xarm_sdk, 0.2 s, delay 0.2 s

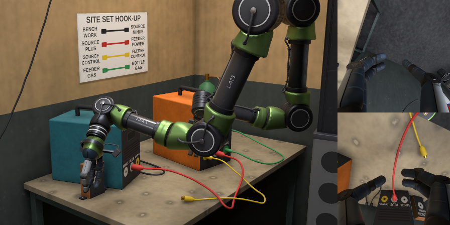R 413 -117 151, 19 -1 -98, -24 97 -6, 30, tips 0 -24 129, 12 23 130, -12 23 130. L 545 363 173, 5 17 -98, -28 95 15, 35, tips 0 26 145, 12 -25 146, -12 -26 147. Base. Camera -267 1376 712, 46 -86 -24, -88 -47 0
right.set_servo_cartesian([412.8, -116.9, 151.2, -176.7, 10.2, -165.4])
right.set_gripper_position(202)
right.move_thumb(0.0, -24.2, 129.3)
right.move_index(11.5, 22.7, 130.4)
right.move_middle(-11.5, 22.9, 130.4)
left.set_servo_cartesian([544.7, 362.8, 172.7, 171.3, 5.5, -164.3])
left.set_gripper_position(233)
left.move_thumb(0.0, 26.3, 145.1)
left.move_index(11.5, -25.2, 146.5)
left.move_middle(-11.5, -25.5, 146.5)
base.move(0.0, 0.0, 0.0)

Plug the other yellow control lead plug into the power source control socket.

right.set_servo_cartesian([392.0, -55.0, 116.6, -181.5, 11.8, -155.6])
right.set_gripper_position(201)
right.move_thumb(0.0, -24.3, 129.4)
right.move_index(11.5, 22.2, 130.2)
right.move_middle(-11.5, 22.6, 130.0)
left.set_servo_cartesian([544.8, 362.9, 172.7, 171.3, 5.5, -164.3])
left.set_gripper_position(231)
left.move_index(11.5, -25.1, 146.5)
left.move_middle(-11.5, -24.8, 146.8)
base.move(-0.2, 0.1, 0.0)
